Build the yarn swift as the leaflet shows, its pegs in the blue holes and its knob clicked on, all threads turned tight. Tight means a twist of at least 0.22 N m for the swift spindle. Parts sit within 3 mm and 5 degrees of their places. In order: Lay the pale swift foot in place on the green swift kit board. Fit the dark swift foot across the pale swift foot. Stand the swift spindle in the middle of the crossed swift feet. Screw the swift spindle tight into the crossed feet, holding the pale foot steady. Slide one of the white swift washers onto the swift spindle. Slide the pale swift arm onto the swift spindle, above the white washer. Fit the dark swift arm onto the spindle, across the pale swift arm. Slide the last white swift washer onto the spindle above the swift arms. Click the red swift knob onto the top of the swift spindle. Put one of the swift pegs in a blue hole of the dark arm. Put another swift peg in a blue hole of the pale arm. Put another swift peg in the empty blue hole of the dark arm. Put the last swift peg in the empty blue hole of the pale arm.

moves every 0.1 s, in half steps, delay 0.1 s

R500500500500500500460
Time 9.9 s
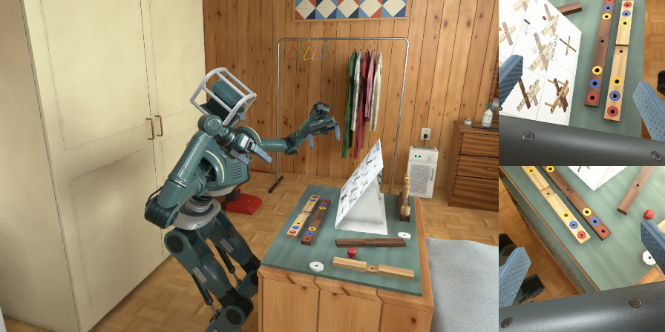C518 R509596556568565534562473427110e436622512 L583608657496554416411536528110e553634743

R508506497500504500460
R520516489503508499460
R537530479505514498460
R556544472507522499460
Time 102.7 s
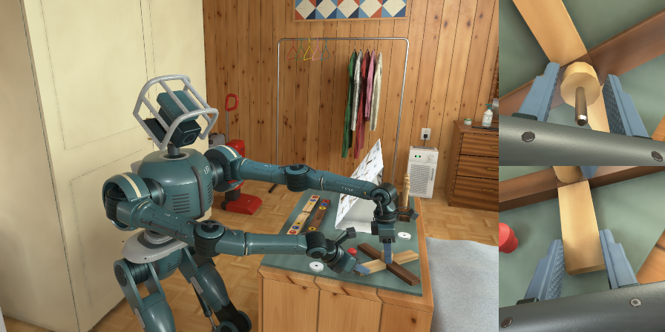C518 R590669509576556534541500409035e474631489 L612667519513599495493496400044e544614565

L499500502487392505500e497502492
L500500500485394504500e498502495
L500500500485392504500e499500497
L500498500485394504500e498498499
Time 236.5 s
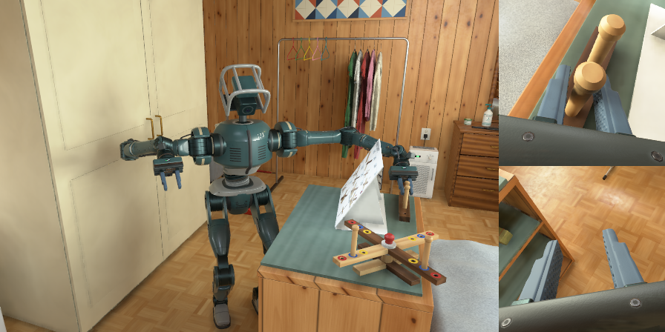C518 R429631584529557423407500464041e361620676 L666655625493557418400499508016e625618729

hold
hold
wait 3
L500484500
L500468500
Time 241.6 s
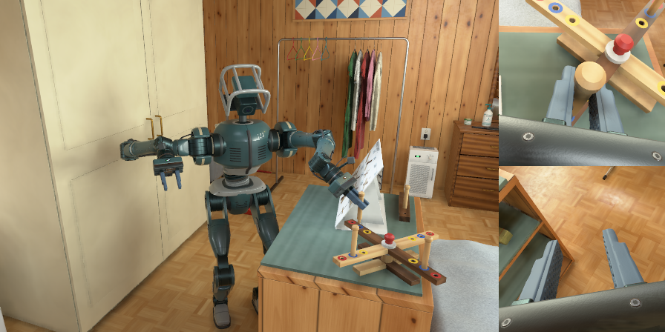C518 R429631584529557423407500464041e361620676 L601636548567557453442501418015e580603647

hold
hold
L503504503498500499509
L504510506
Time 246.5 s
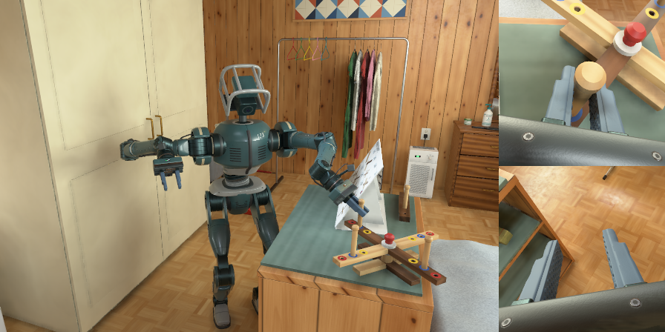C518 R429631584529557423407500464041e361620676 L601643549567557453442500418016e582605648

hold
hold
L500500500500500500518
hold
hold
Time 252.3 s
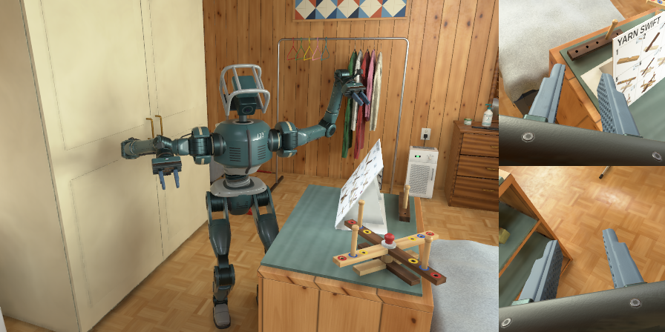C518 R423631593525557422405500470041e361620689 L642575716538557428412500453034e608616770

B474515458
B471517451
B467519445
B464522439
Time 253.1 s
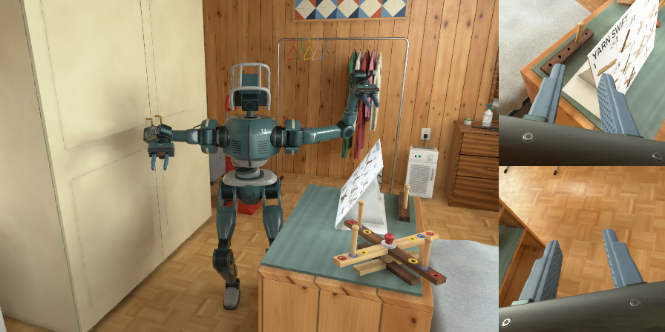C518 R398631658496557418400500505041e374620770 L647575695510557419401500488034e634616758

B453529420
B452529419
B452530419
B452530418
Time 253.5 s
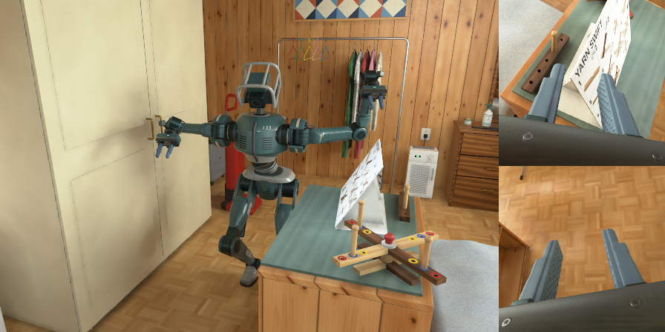C518 R395631699478557421404500527041e400620820 L646575683492557418400500509034e648616744

B453530419
B454528422
B455528424
L500500500498500499500 B457526428
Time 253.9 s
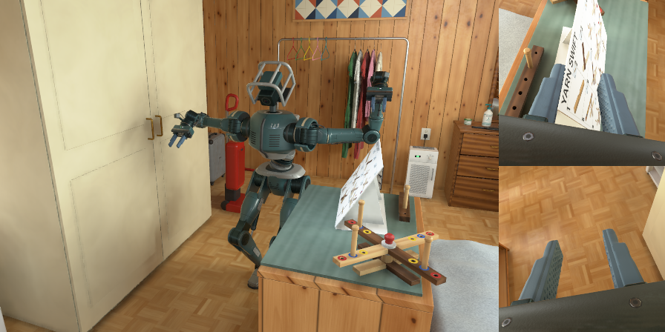C518 R404631751457557430415500552041e436620862 L641575667470557424407500536034e659616728

B460524432
B463522437
B466521442
B469519447
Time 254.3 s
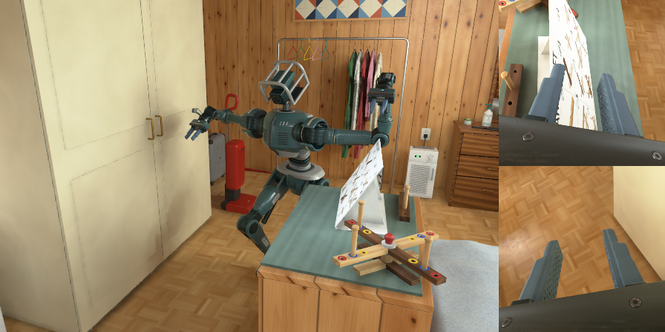C518 R417631783446557438425500566041e472620888 L635575658458557430415500552034e665616713

B472516454
B476513461
B481510468
B486508476
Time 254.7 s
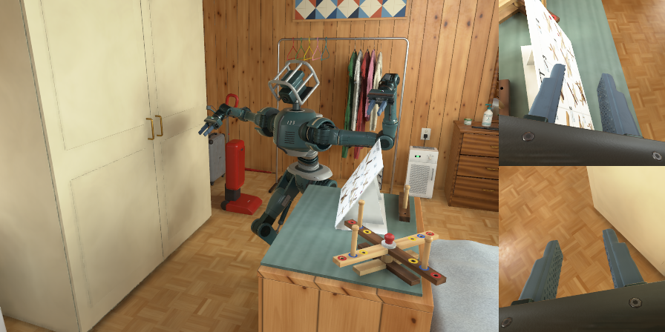C518 R432631807437557447435500576041e497620901 L630575651448557437423500564034e666616703

B490505484
B495503492
B498502498
B497504501
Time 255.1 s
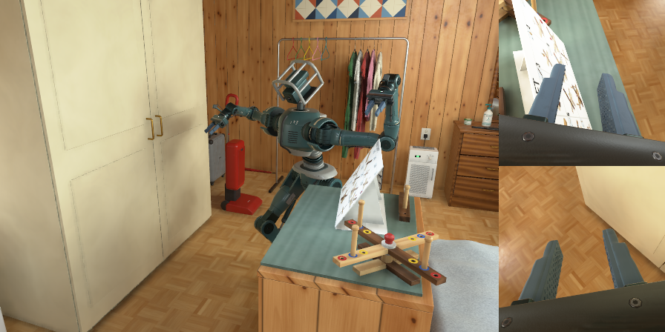C518 R436631811436557449438500578041e504620903 L629575650446557438425500566034e667616701

B493509501
B489514500
B486518500
B484521500
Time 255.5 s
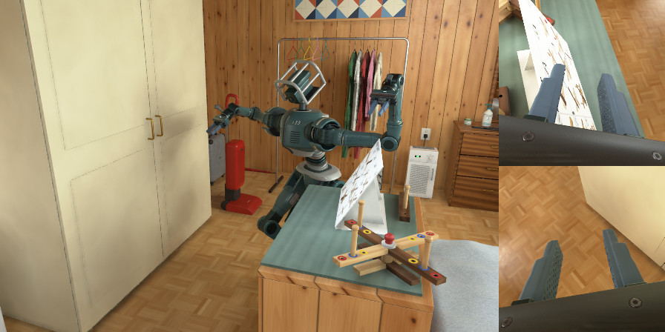C518 R442631809436557449438500578041e510620901 L635575648446557438425500566034e674616699

B481525500
B478528500
B476531500
B474533500
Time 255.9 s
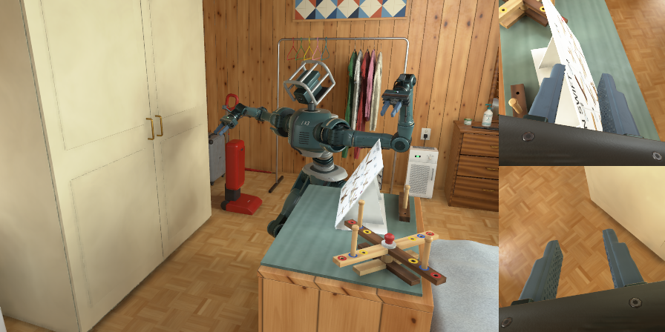C518 R455631804436557449438500578041e525620896 L648575644446557438425500566034e688616694

B473535500
B472537500
B472537500
B472537500
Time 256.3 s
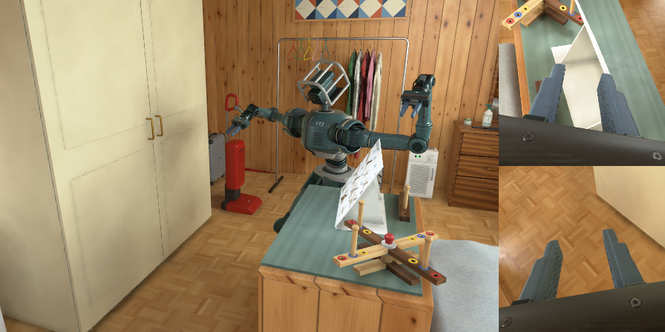C518 R474631798436557449438500578041e544620890 L667575637446557438425500566034e707616687

B472537501
B472536501
B473535500
B475533500
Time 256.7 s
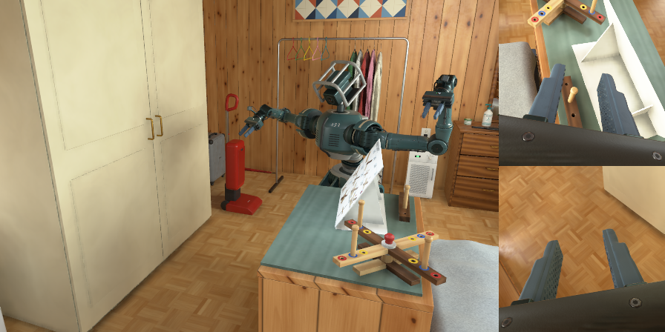C518 R495631791436557449438500578041e563620883 L688575630446557438425500566034e726616681

B477530500
B479527500
B481524500
B484521500
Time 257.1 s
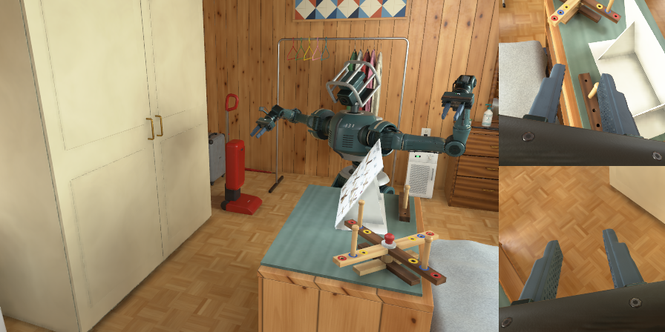C518 R509631786436557449438500578041e578620878 L702575626446557438425500566034e741616676

B487517500
B490513500
B494508500
B497503500
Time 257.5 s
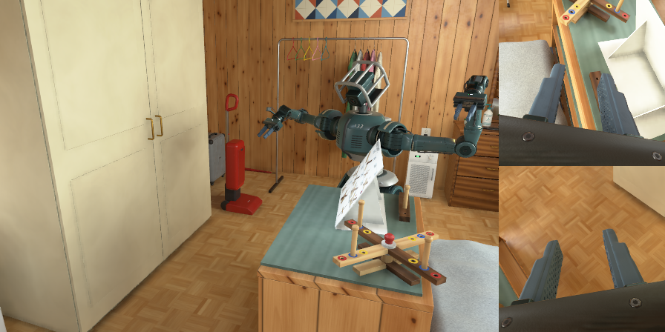C518 R517630783436557449438500578041e585620876 L711575623446557438425500566034e748616674

hold
hold
hold
hold
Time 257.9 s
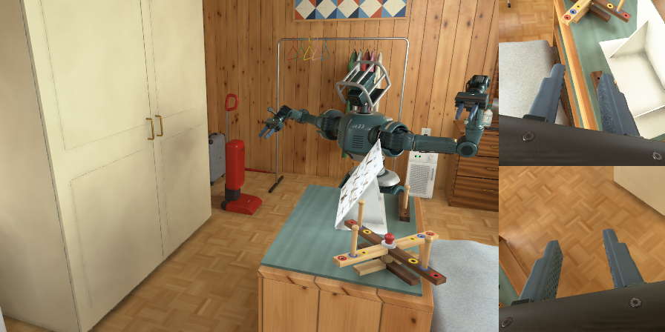C518 R517631783436557449438500578041e585620876 L710575623446557438425500566034e749616674

hold
L488506493e505498509
L473512482e511496520
L457524473501502498500e512498523
L442538468503504499500e506506511
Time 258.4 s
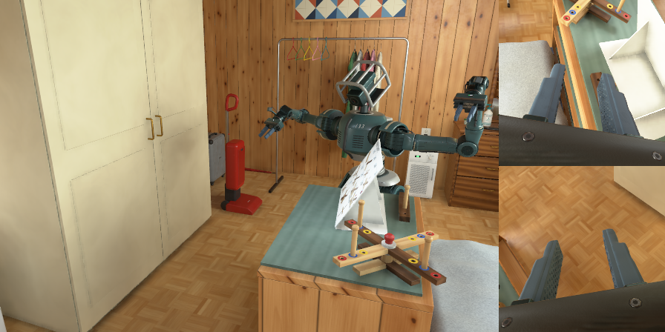C518 R517631783436557449438500578041e585619876 L706577620446557438425500566034e750616677

L431552473503506499500
L425562481500508500500
L427570493498510499500
L432574501498512499500
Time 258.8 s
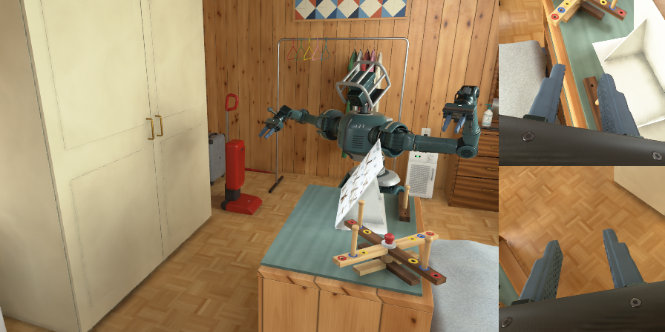C518 R517631783436557449438500578041e585620876 L691589615443558442428500570034e750621677

L434578506500514500500
L438582508502514501500
L449588508502514501500
L457592508502516501500e506538527
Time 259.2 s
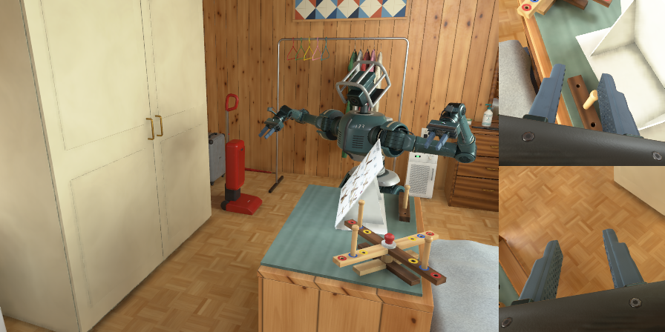C518 R517631783436557449438500578041e585620876 L676610616437558448437500577034e752628682

L467598510501518503500e503542529
L475600509501518503500e506540537
L480602511500516500500e505536539
L486600512500516500500e500534535
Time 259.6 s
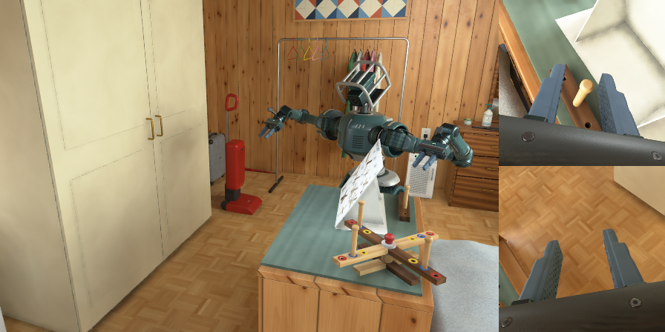C518 R517631783436557449438500578041e585620876 L670629618431557457446499584034e753636689

L491592511500516500500e499532532
L491580511498514499500e498526525
L494558508498510499500e497518516
L498538506e498512510
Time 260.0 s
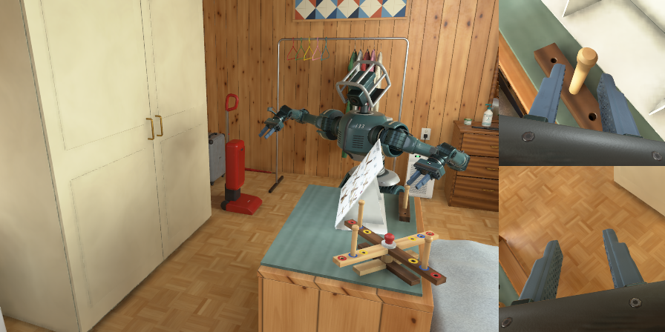C518 R517631783436557449438500578041e585620876 L668649620426557464456500590034e752642695

L499518502501502498500
hold
hold
L488504493
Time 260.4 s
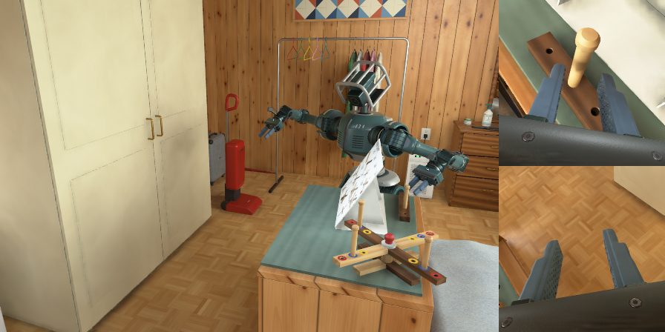C518 R517631783436557449438500578041e585620876 L667651620426558465457500590034e752643696

L473510486
L466512483
L465512481
L470510483e490496467
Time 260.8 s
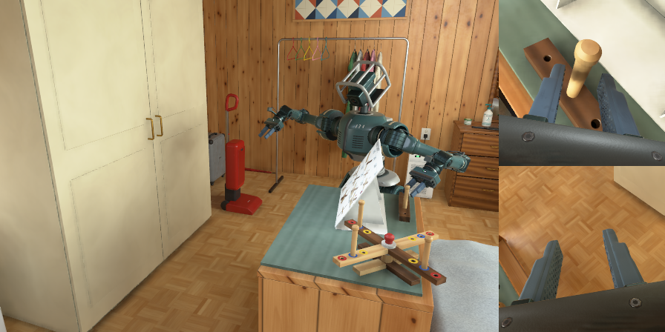C518 R517631783436557449438500578041e585620876 L661654617426558465457500590034e751641689

L479508489
hold
L498500499
hold
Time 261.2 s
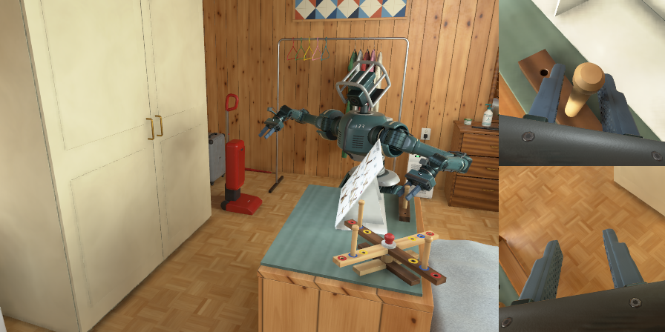C518 R517631783436557449438500578041e585620876 L658655615426558465457500590034e750640686

L500500500
L500500500500500500466
hold
hold
hold
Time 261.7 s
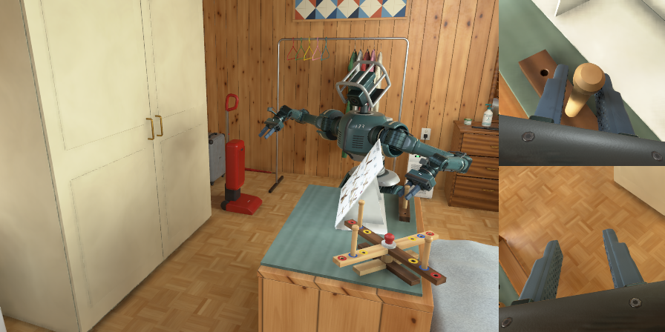C518 R517631783436557449438500578041e585620876 L658655615426558465457500590019e750640686

hold
hold
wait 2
L500486500
L501470498
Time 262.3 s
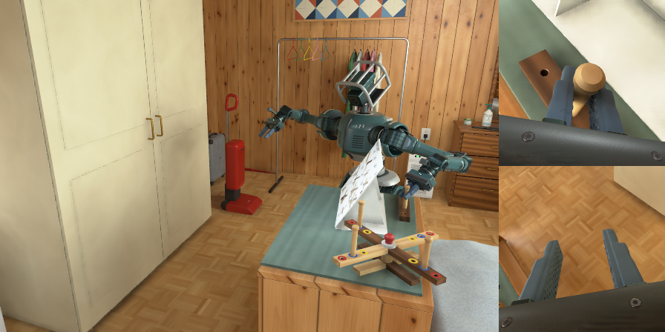C518 R517631783436557449438500578041e585620876 L658653615426558465457500590015e750640685

L499462493500498500500
L495462481500494500500
L489470454500484500500e487486460
L485478428500476500500
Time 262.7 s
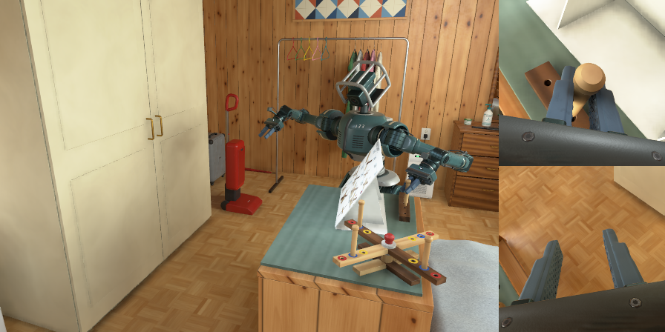C518 R517631783436557449438500578041e585620876 L657646612428558462454500589015e749637680

L481478407500468500500
L478476395500462500500
L478476390499462502500e457466427
L478476388497462501500e450466429
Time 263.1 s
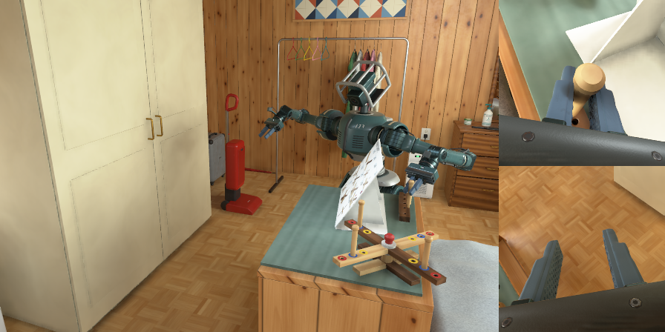C518 R517631783436557449438500578041e585620876 L653642591439558446434499575015e741629664

L480476389498460499500e443466430
L479476391500460500500
L480474389500460500500
L482476390498460499500
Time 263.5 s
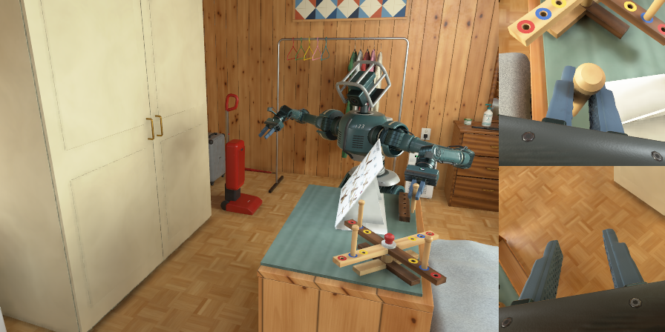C518 R517631783436557449438500578041e585620876 L649636567457558431415499553015e727621648

L481476392498462499500
L482478394500462500500
L483478399498462499500
L485482409498466499500
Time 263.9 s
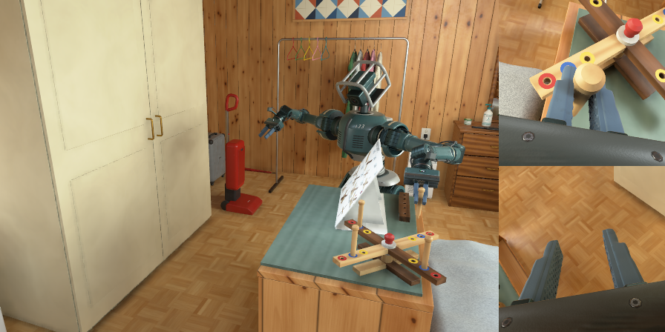C518 R517631783436557449438500578041e585620876 L645631543478558422404500526015e706612637

L489498430498474499500
L494516454500482500500
L498528475500490500500
L499532491
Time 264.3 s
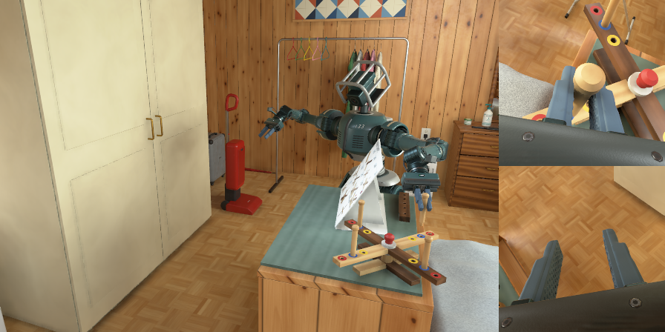C518 R517631783436557449438500578041e585620876 L643632529492558419400500509015e691610633

L503522499
hold
hold
hold
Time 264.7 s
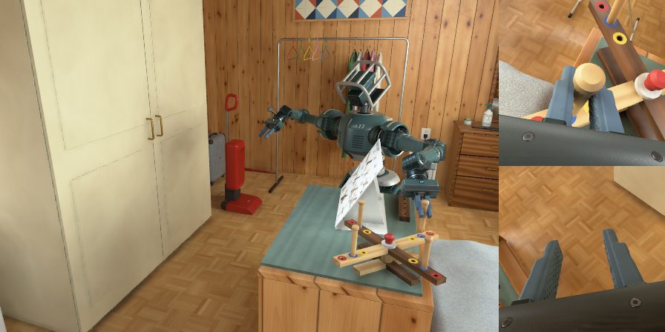C518 R517631783436557449438500578041e585620876 L643636529493558419400500509015e692611633

L502504501500500500509
L504510502
L504512502
L502508501501500498509
L500504500501500498509
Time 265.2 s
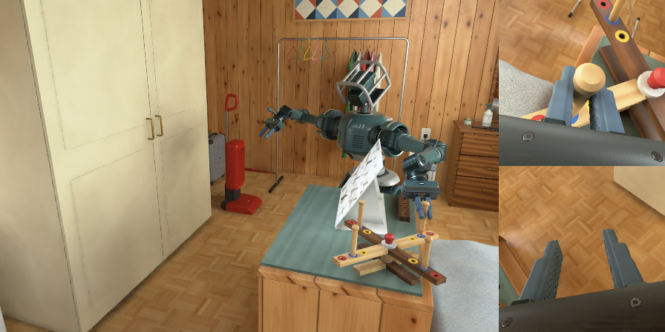C518 R517631783436557449438500578041e585620876 L644638529493558419400500509016e693611634

L498502499500500500509
hold
L500500500500500500509
hold
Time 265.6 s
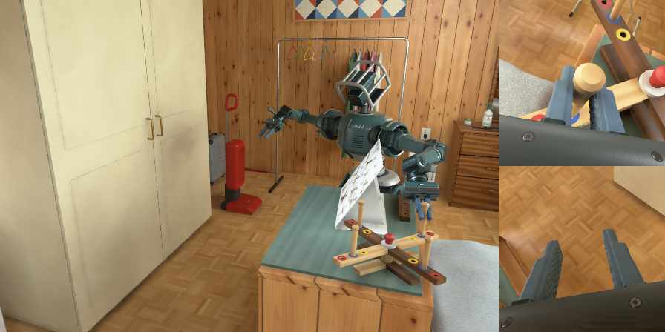C518 R517631783436557449438500578041e585620876 L643638529493558419400501509016e692611633

hold
L500502500
L500504500
L500504500
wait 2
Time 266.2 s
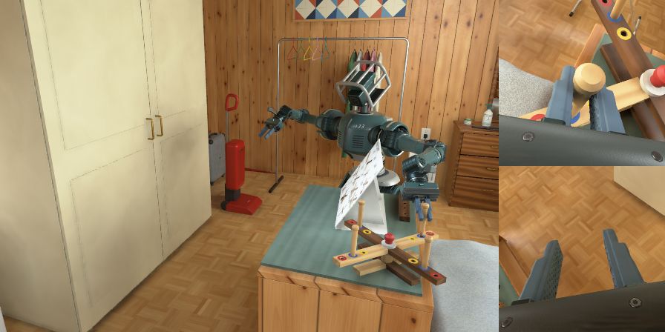C518 R517631783436557449438500578041e585620876 L643639529493558419400501509016e692612633

L500502500
L502504501
L502504501
L500502500
hold
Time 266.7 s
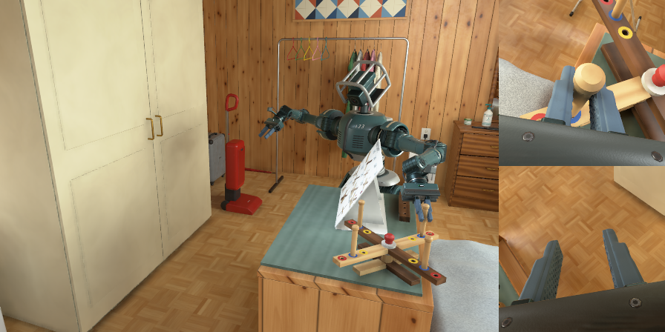C518 R517631783436557449438500578041e585620876 L644639529493558419400501509016e693612634

hold
hold
L498498499
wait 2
L500502500
hold
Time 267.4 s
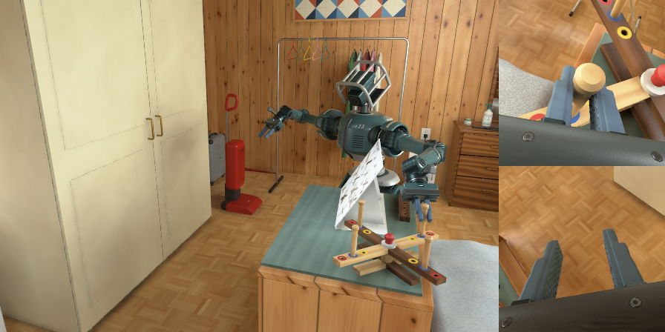C518 R517631783436557449438500578041e585620876 L643639529493558419400501509016e692612633

L500502500
hold
hold
L502498501
L502496501
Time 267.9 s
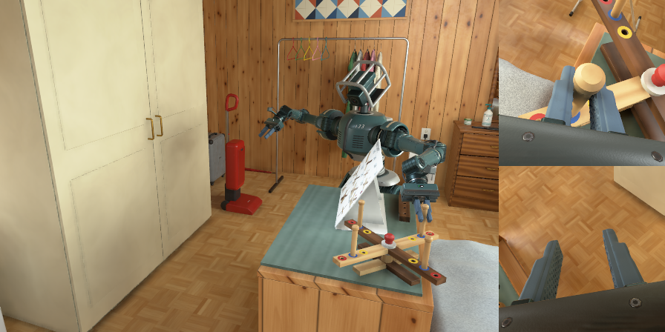C518 R517631783436557449438500578041e585620876 L644639529493558419400501509016e692612633

hold
L500500500
L500502500
L500504500
hold
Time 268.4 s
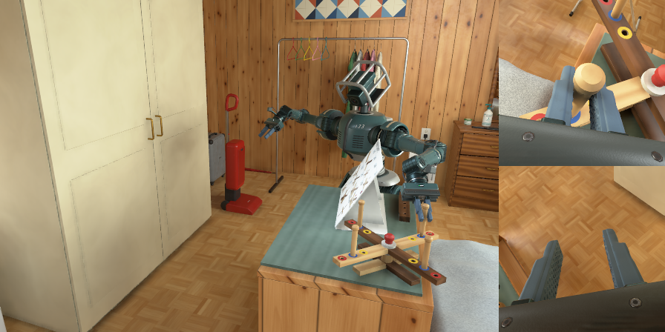C518 R517631783436557449438500578041e585620876 L644639529493558419400501509016e693612633

hold
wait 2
L500502500
hold
L500502500
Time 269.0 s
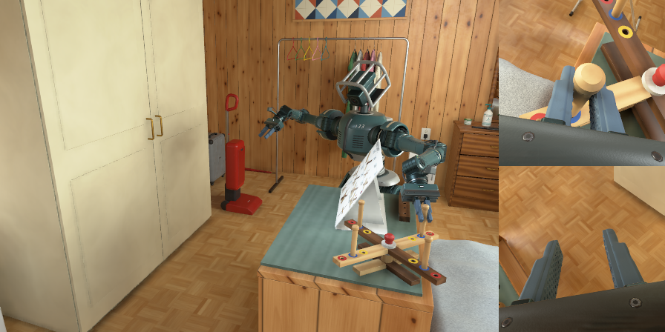C518 R517631783436557449438500578041e585620876 L644640529493558419400501509016e693612633

hold
L500502500
hold
L500502500
hold
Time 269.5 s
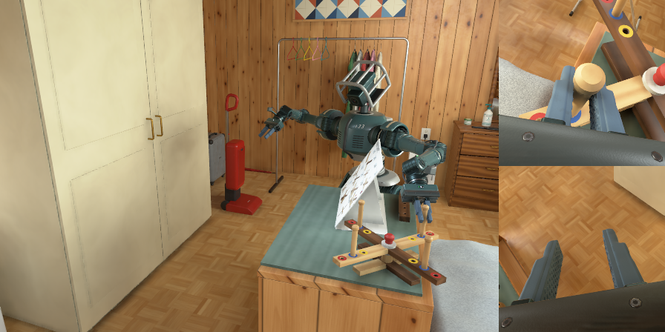C518 R517631783436557449438500578041e585620876 L644640529493558419400501509016e693612633

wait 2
L500502500
hold
L500504500
L500504500
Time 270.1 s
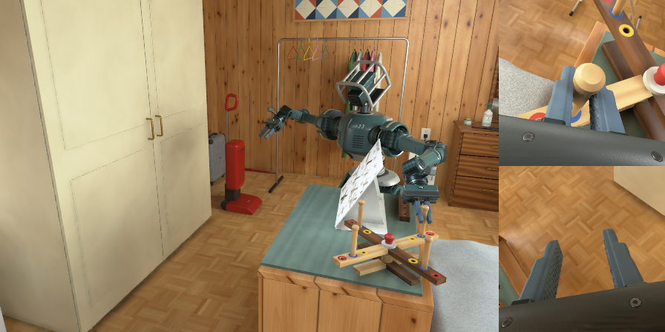C518 R517631783436557449438500578041e585620876 L644641529493558419400501509016e693612633

L500506500
L500506500
L500504500
L500504500
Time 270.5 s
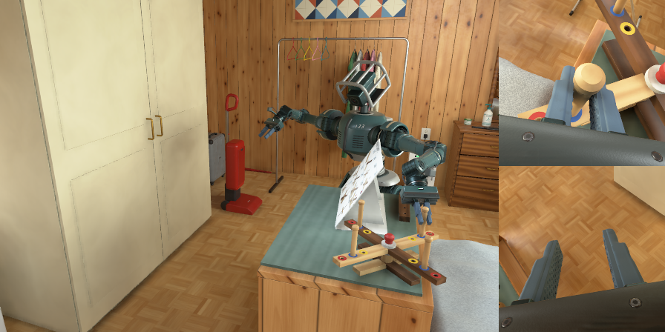C518 R517631783436557449438500578041e585620876 L644642529493558419400501509016e693613633

hold
hold
hold
L499500502500500500518
hold
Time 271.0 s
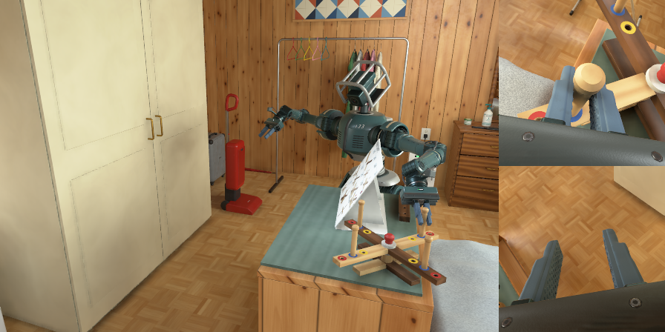C518 R517631783436557449438500578041e585620876 L644642529493558419400501509022e693613633

hold
hold
hold
hold
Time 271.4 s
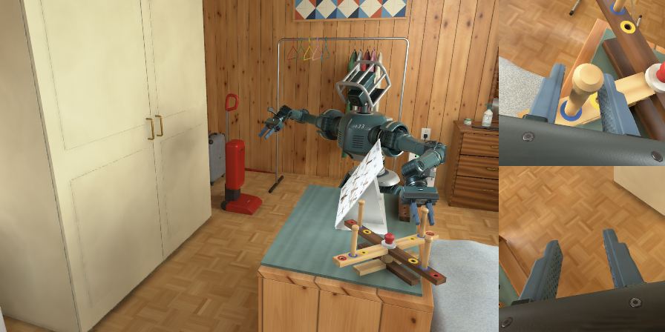C518 R517631783436557449438500578041e585620876 L644642529493558419400501509034e693613633

hold
hold
hold
hold
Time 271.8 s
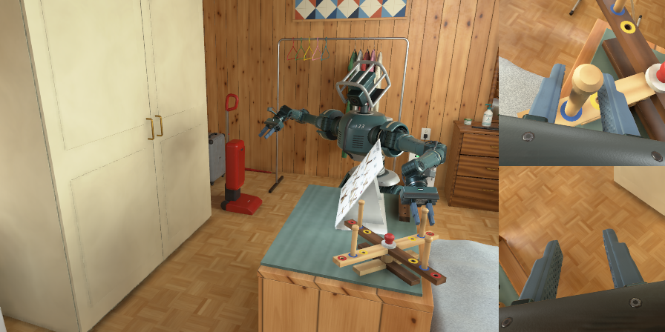C518 R517631783436557449438500578041e585620876 L644642529493558419400501509034e693613633

L503494514
L504488530
L509484541
L512484549502502501500
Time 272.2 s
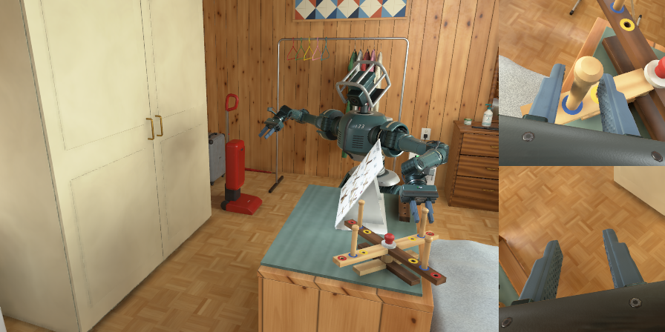C518 R517631783436557449438500578041e585620876 L644640535493558419400501509034e699613635

L524484550506504502500
L539484547507506503500
L537474540506508502500
L528458532502508501500
